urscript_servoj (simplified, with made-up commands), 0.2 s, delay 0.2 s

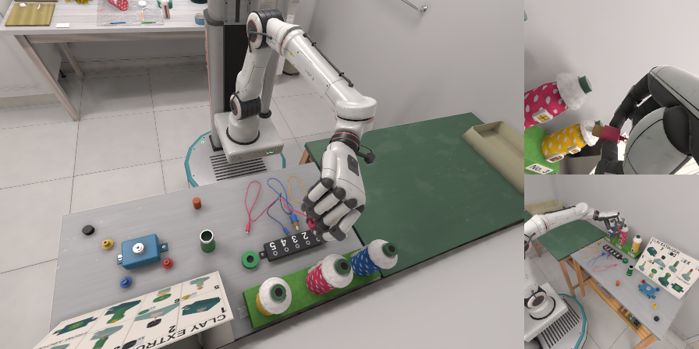R joints -11 6 90 -89 60 37, 732 -83 225, 26 -63 -73, 86 -20 48, 6, tips 24 47 154, 25 85 156, 9 64 89, -14 61 79, -31 60 72. Torso joints 154. Base. Camera 860 -307 698, -50 30 -81, 34 93 13
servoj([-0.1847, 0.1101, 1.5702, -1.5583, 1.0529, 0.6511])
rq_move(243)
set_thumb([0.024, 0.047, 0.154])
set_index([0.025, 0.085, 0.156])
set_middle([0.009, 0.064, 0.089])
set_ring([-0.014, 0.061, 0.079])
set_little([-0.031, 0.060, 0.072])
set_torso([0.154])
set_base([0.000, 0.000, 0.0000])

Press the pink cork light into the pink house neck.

servoj([-0.1614, 0.1163, 1.5208, -1.4665, 0.8716, 0.3828])
rq_move(255)
set_thumb([0.025, 0.056, 0.151])
set_index([0.026, 0.077, 0.152])
set_middle([0.009, 0.063, 0.090])
set_ring([-0.014, 0.060, 0.080])
set_little([-0.030, 0.059, 0.072])
set_base([0.000, 0.000, 0.0001])
